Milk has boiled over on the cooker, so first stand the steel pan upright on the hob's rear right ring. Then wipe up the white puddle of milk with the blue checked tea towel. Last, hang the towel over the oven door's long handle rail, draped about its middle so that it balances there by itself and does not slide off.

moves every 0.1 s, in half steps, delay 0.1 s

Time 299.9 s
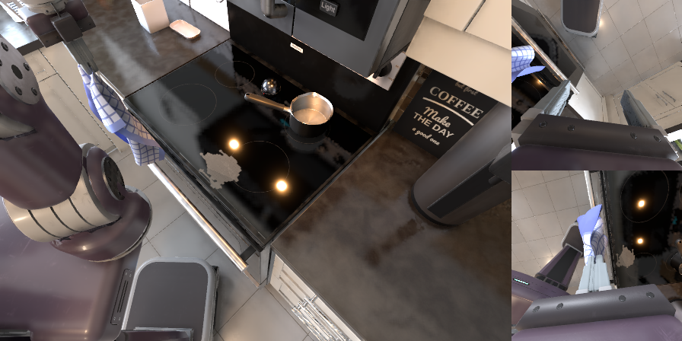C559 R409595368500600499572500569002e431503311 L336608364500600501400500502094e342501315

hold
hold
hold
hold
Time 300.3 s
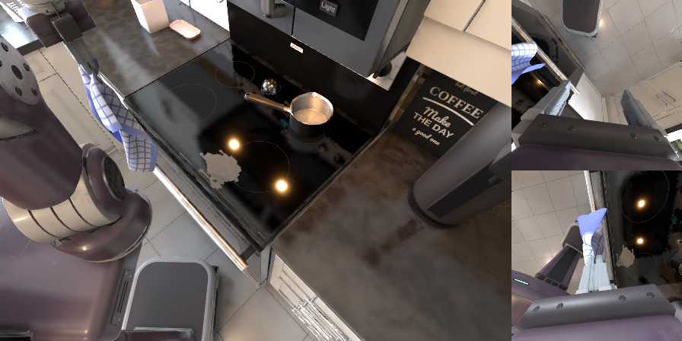C559 R409595368500600499572500569002e431503311 L336608364500600501400500502094e342501315

hold
hold
hold
hold
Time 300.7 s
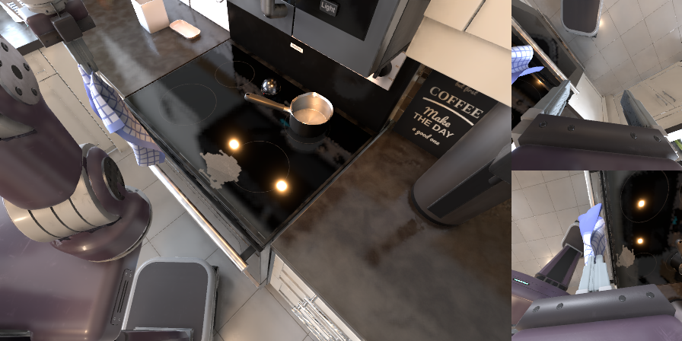C559 R409595368500600499572500569002e431503311 L336608364500600501400500502094e342501315

hold
hold
hold
hold
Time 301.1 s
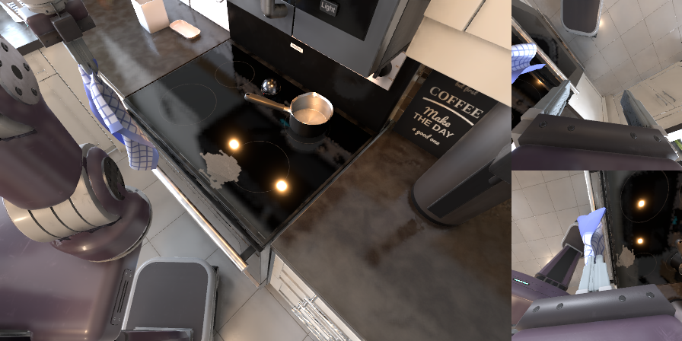C559 R409595368500600499572500569002e431503311 L336608364500600501400500502094e342501315

hold
hold
hold
hold
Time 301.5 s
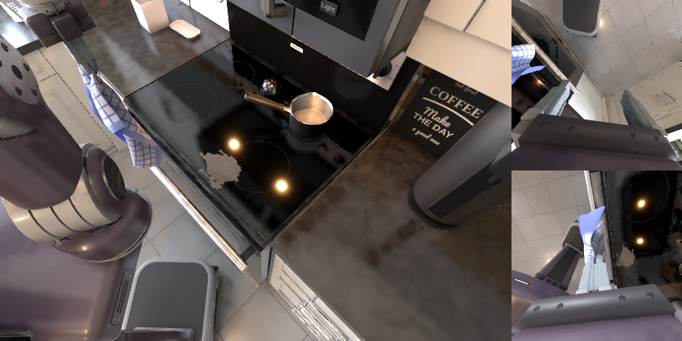C559 R409595368500600499572500569002e431503311 L336608364500600501400500502094e342501315

hold
hold
hold
hold
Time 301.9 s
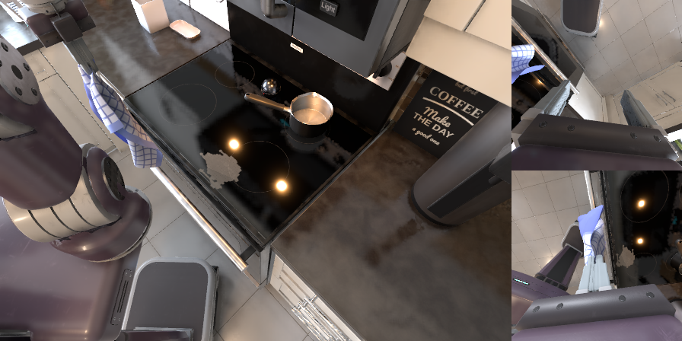C559 R409595368500600499572500569002e431503311 L336608364500600501400500502094e342501315

hold
hold
hold
hold
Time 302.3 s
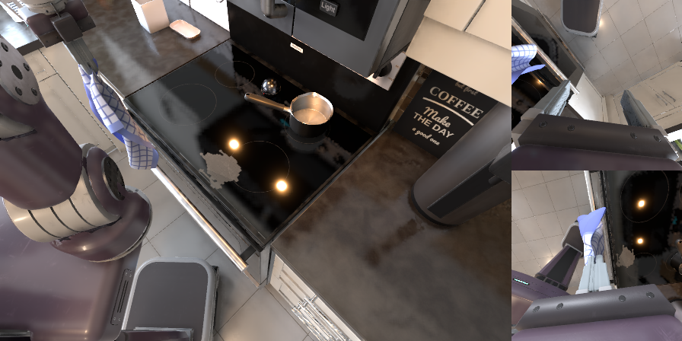C559 R409595368500600499572500569002e431503311 L336608364500600501400500502094e342501315

hold
hold
hold
hold
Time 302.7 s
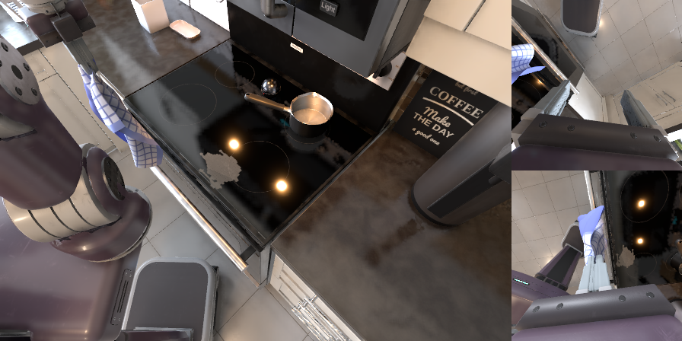C559 R409595368500600499572500569002e431503311 L336608364500600501400500502094e342501315

hold
hold
hold
hold
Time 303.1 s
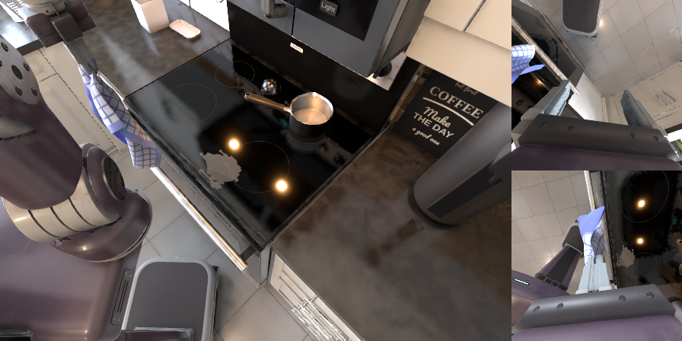C559 R409595368500600499572500569002e431503311 L336608364500600501400500502094e342501315

hold
hold
hold
hold
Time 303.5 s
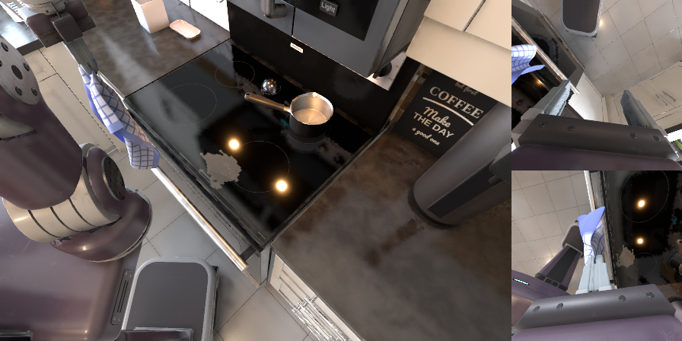C559 R409595368500600499572500569002e431503311 L336608364500600501400500502094e342501315

hold
hold
hold
hold
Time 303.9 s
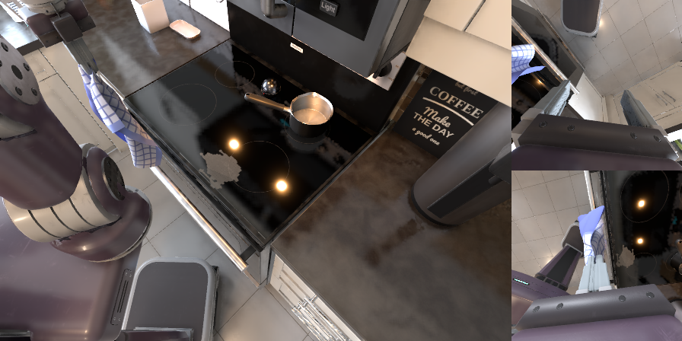C559 R409595368500600499572500569002e431503311 L336608364500600501400500502094e342501315

hold
hold
hold
hold
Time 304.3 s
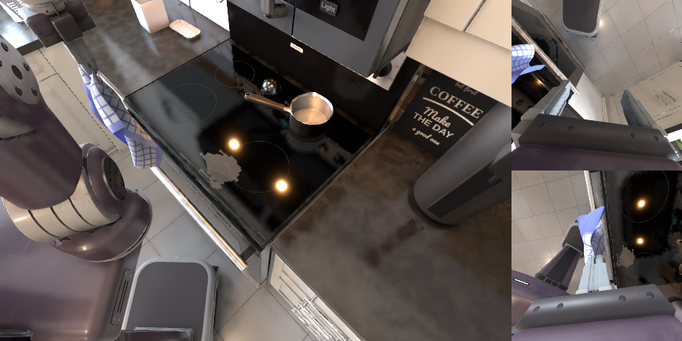C559 R409595368500600499572500569002e431503311 L336608364500600501400500502094e342501315

hold
hold
hold
hold
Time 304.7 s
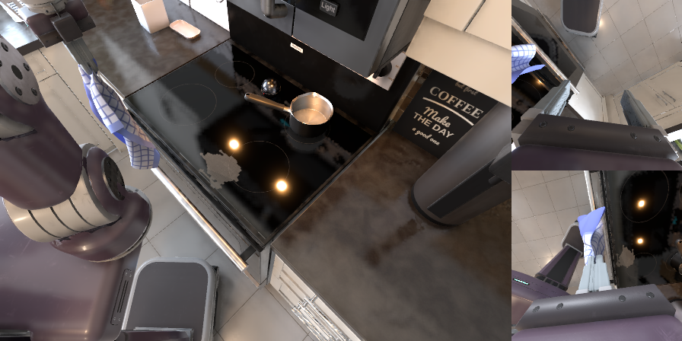C559 R409595368500600499572500569002e431503311 L336608364500600501400500502094e342501315

hold
hold
hold
hold
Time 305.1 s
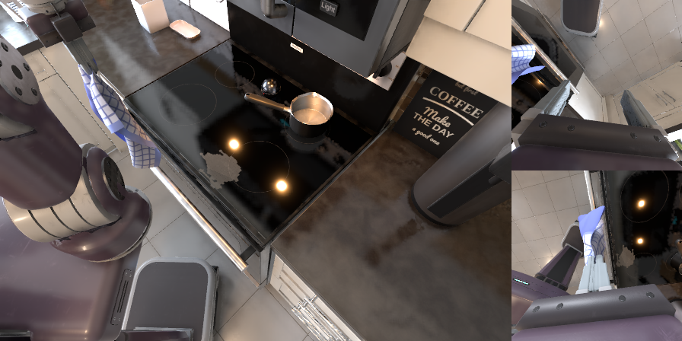C559 R409595368500600499572500569002e431503311 L336608364500600501400500502094e342501315

hold
hold
hold
hold
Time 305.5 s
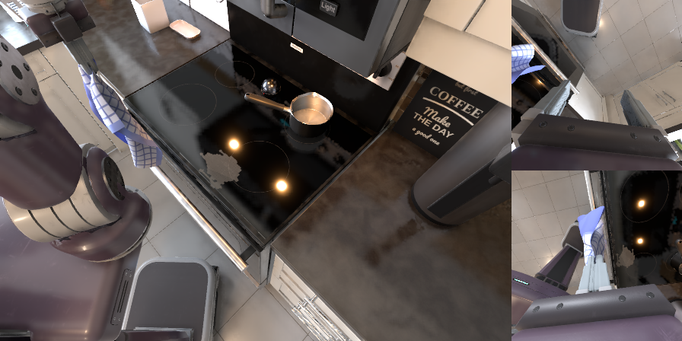C559 R409595368500600499572500569002e431503311 L336608364500600501400500502094e342501315

hold
hold
hold
hold
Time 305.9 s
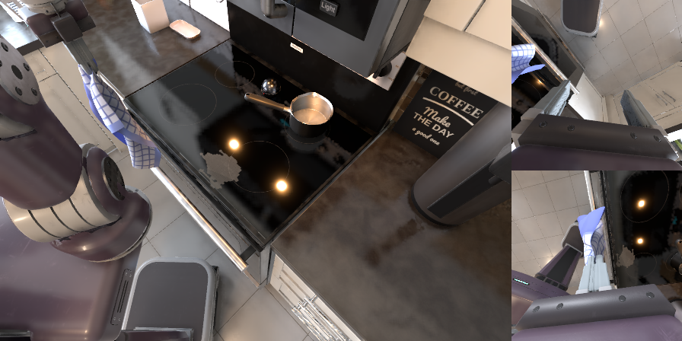C559 R409595368500600499572500569002e431503311 L336608364500600501400500502094e342501315

hold
hold
hold
hold
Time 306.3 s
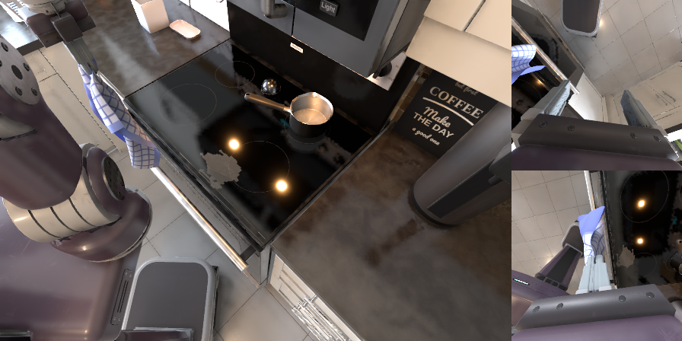C559 R409595368500600499572500569002e431503311 L336608364500600501400500502094e342501315

hold
hold
hold
hold
